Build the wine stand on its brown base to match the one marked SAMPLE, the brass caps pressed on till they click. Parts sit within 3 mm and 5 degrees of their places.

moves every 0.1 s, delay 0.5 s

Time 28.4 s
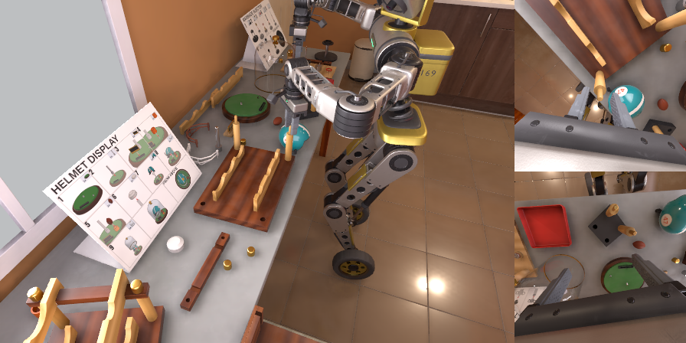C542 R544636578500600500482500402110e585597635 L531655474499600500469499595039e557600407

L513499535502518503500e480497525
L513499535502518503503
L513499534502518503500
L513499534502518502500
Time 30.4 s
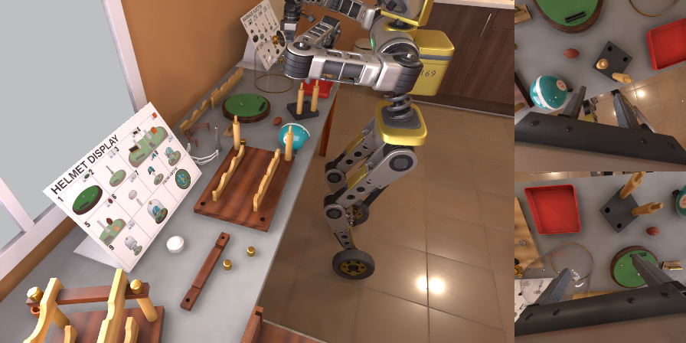C542 R537636591500600500482500402110e590598638 L558645543489597520581497558051e531592468

L501506503
hold
hold
hold
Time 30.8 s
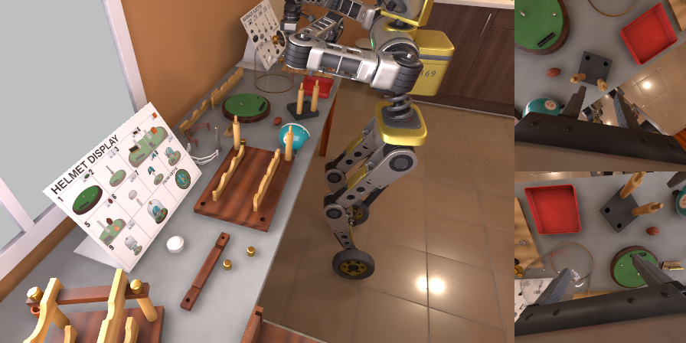C542 R538636592500600500482500402110e590598638 L564645557491597524593500537051e533592481

L500511500
L500522500
L501529500499500499500
L501531500
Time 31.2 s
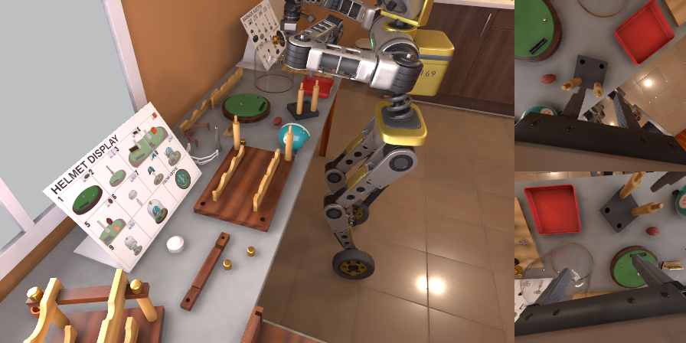C542 R537636591500600500482500402110e590598638 L564648560491596525595500532051e533594483

L500531500
L500529500
L500523500
L500517500
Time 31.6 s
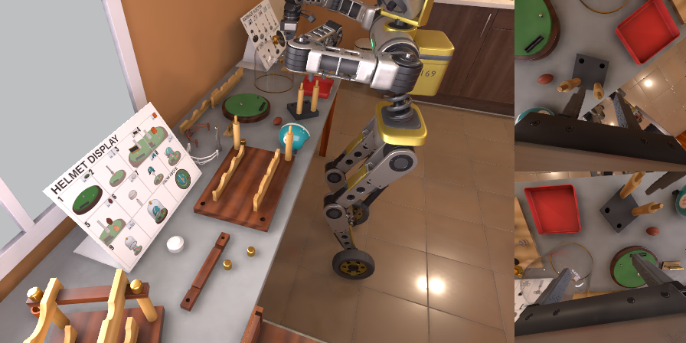C542 R537636592500600500482500402110e590598638 L564654560491596525595500533051e533596484

L500512500
L500509500
L500505500
hold
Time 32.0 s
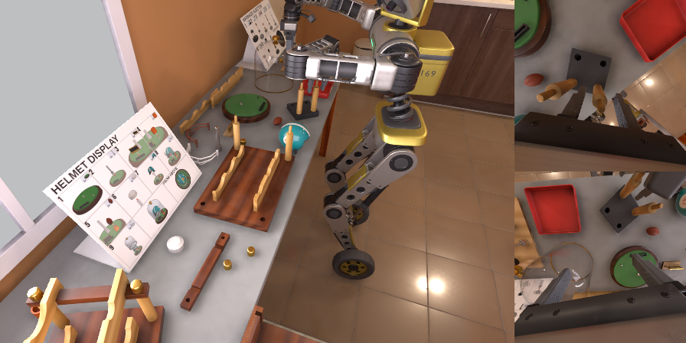C542 R537636592500600500482500402110e590598638 L565667560492597524595500532051e533603484

hold
hold
hold
L500500500500500500460
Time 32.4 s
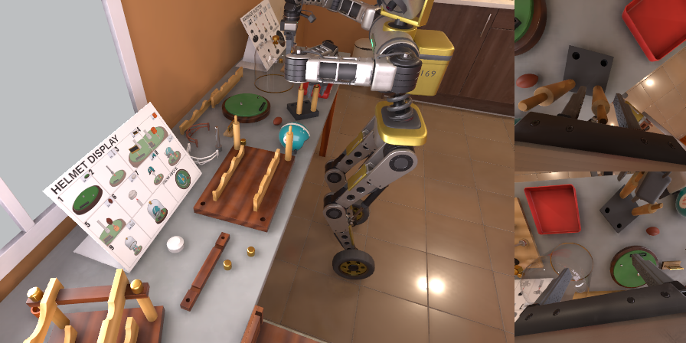C542 R537636592500600500482500402110e590598638 L565672560492597524595500533051e534606485

L500500500500500500460
L500500500500500500470
hold
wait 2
R506502506500506500484 L500486499
